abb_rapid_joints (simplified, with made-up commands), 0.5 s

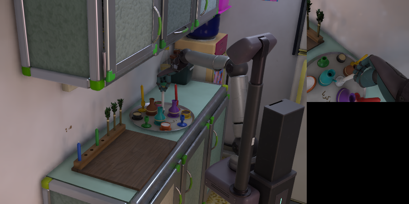R joints 18 26 17 72 16 52 -42, 647 11 177, 2 -1 -100, 86 50 2, 0, tips 15 40 124, 24 54 125, 6 54 125, -10 40 61, -21 40 55. Torso joints 550. Base. Camera -867 1236 976, 72 -55 -41, -60 -80 3
MoveAbsJ [18.2,25.5,17.1,71.8,16.1,52.2,-41.6], v10, fine, tool0;
g_MoveTo 0.0;
Set_thumb [15.5,39.6,123.5];
Set_index [23.7,54.0,125.0];
Set_middle [5.6,53.9,124.8];
Set_ring [-9.5,39.8,61.3];
Set_little [-20.8,40.0,55.3];
Set_torso [549.6];
Set_base [0.0,0.0,0.0];

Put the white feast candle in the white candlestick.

MoveAbsJ [18.5,26.4,17.4,74.8,16.5,49.0,-42.9], v50, fine, tool0;
Set_thumb [15.5,44.6,122.5];
Set_index [22.7,51.0,124.0];
Set_middle [5.6,50.9,123.8];
Set_ring [-10.5,41.7,59.7];
Set_little [-21.1,40.8,54.2];
Set_torso [548.8];
